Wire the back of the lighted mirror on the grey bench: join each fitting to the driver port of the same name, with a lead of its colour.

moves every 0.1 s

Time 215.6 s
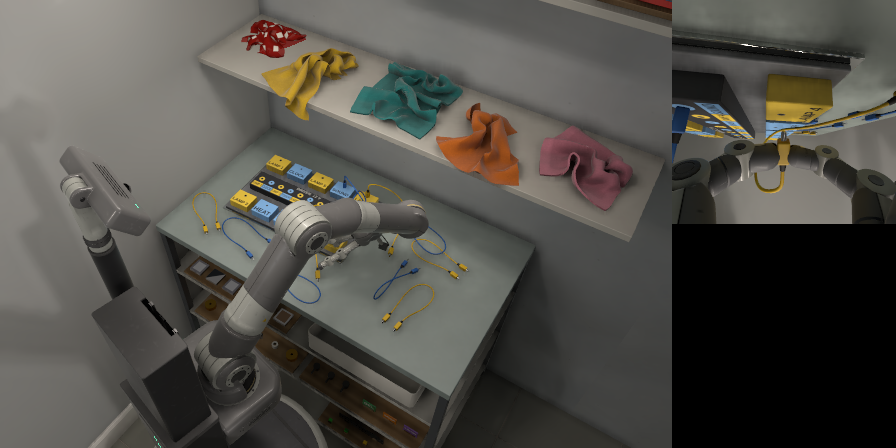C548 R501827540424554537456499410006t500484657i530626656m500513659r470626655e484740463

R498506504
R499502501501500500500e503501497
hold
hold
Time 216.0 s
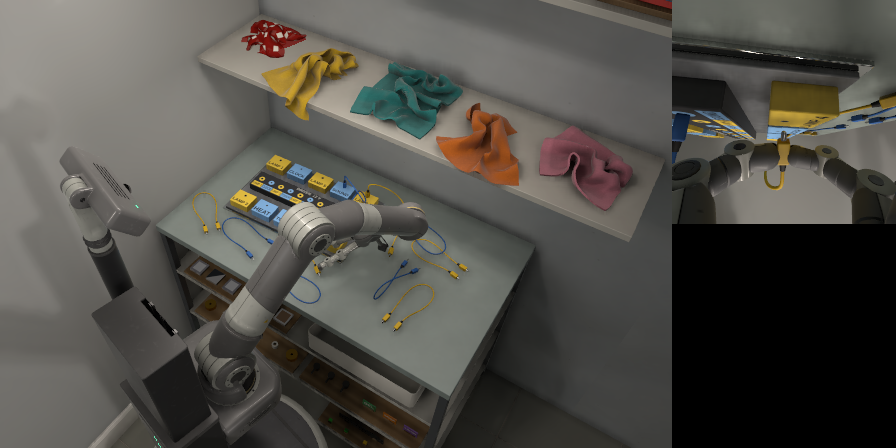C548 R501828541424553537456500410006t500484657i530626656m500513659r470626655e486741463

R499499500
R499500500500500501500
R500503500501500505500
R500506500502500509500
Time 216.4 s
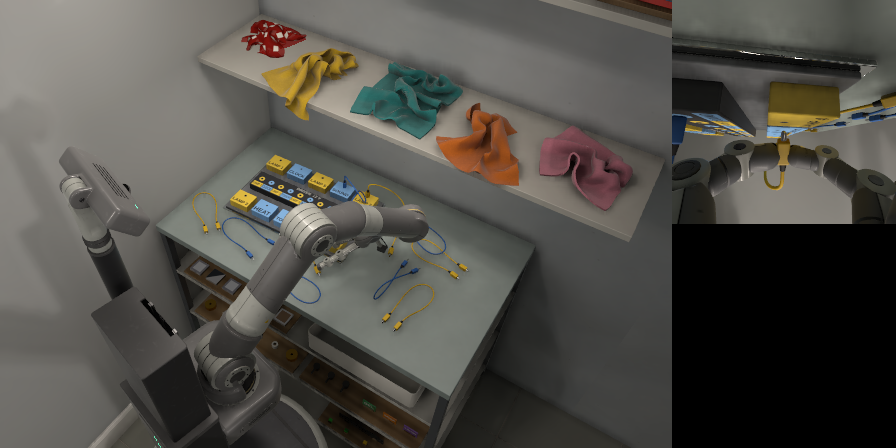C548 R500829541421549538456499410006t500484657i530626656m500513659r470626655e487742464

R501505500
R500502500
hold
hold
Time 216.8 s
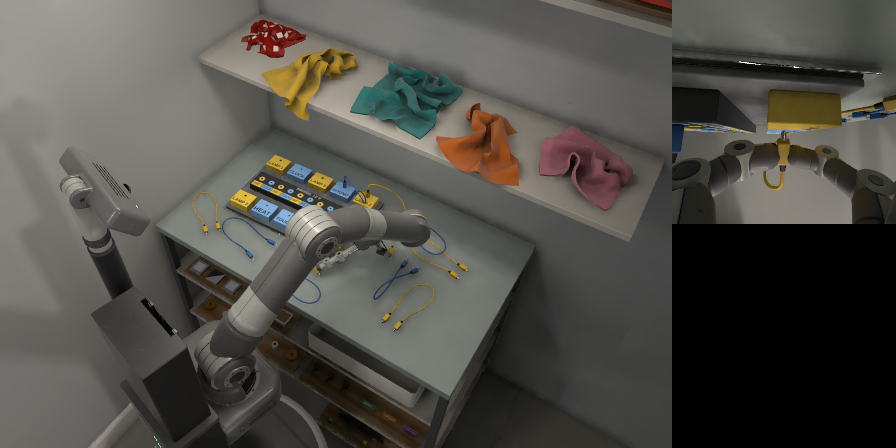C548 R500830541420546538456498410006t500484657i530626656m500513659r470626655e490744464

R501502500
R501503500t500508496m500486492
R501503500500500501500
R501503499
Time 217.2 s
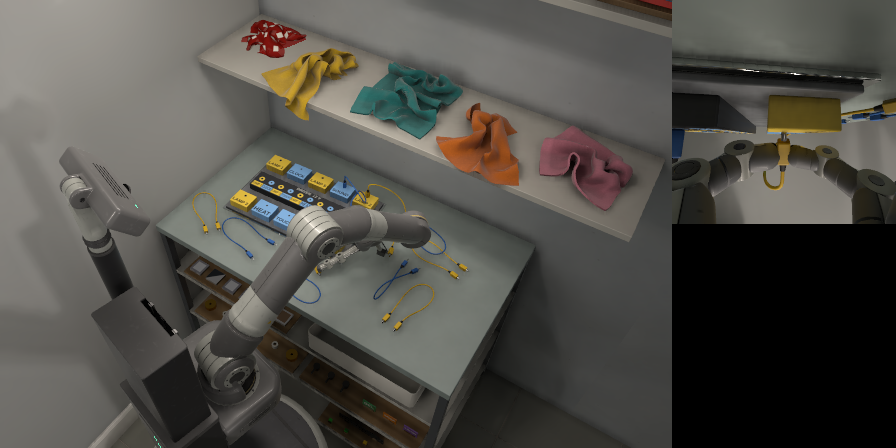C548 R501831541419545538456498410006t500484657i530626656m500513659r470626655e491745464

R502503499
R504502498
R506502497
R506502497
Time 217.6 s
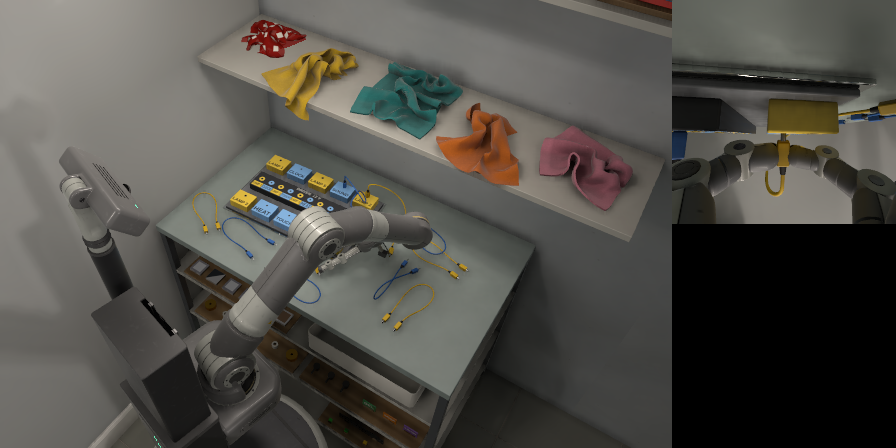C548 R502831540419545538456498410006t500483657i530626656m500513659r470626655e492745464

hold
hold
hold
hold
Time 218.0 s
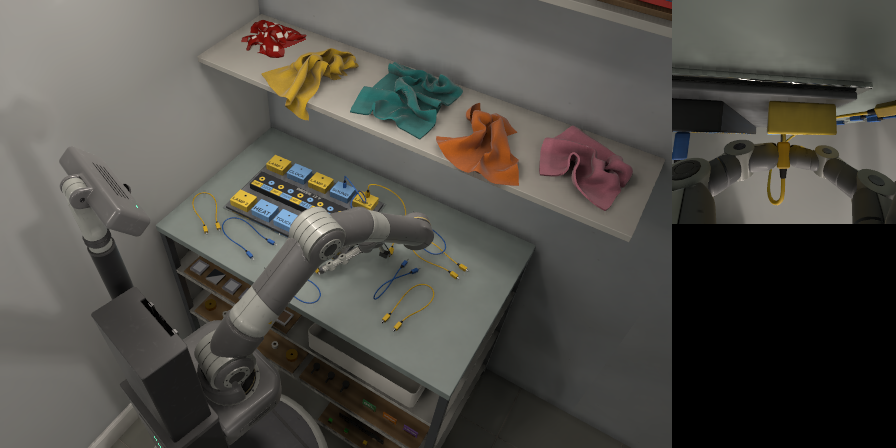C548 R502831540419545538456498410006t500483657i530626656m500513659r470626655e492746464

hold
hold
hold
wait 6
R501501500
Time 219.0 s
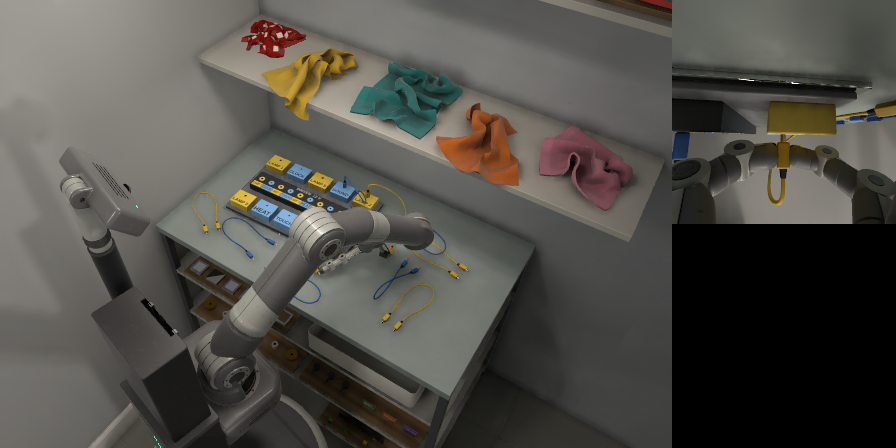C548 R502831540419545538456498410006t500483657i530626656m500513659r470626655e492746464

hold
hold
hold
hold
R500501500
